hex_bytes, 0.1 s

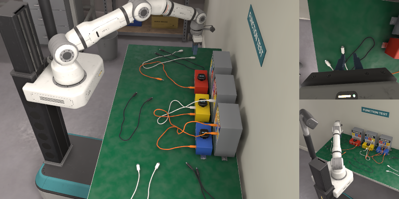R 259 1019 1521, 0 100 0, 10 0 -100, 25. Base. Camera 1090, 0 68 73, 100 0 0

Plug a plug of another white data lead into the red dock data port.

81F7B3822800800800C5A800800800
